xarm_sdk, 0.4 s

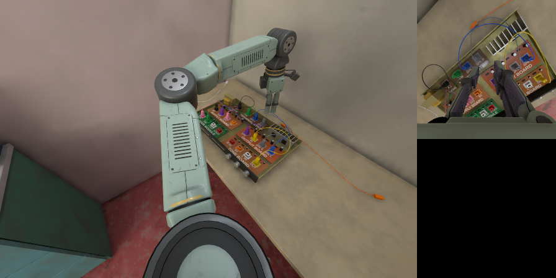R 772 -259 157, 2 -17 -99, -100 4 -3, 30. Base. Camera 234 0 548, 67 0 -75, 0 -100 0
arm.set_servo_cartesian([772.2, -258.9, 156.8, -178.5, -9.7, -92.5])
arm.set_gripper_position(213)
base.move(0.0, 0.0, 0.0)

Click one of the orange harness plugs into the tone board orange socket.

arm.set_servo_cartesian([787.6, -301.8, 159.7, -178.5, 1.4, -106.1])
base.move(0.2, -0.2, 0.0)
